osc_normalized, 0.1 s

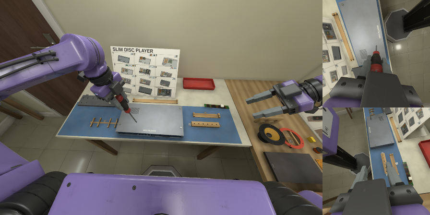R 362 -332 259, 2 70 -71, 100 -3 0, 55. L 379 172 236, -2 -19 -98, -91 41 -6, 30. Base. Head 2 55. Camera 122 3 589, 57 2 -82, 4 -100 0

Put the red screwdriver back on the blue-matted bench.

[0.000, 0.019, 0.000, 0.000, 0.000, 0.000, -0.18, 0.003, -0.126, -0.002, -0.079, 0.103, 0.282, 0.56, 0.000, 0.000, 0.000, 0.000, 0.000]
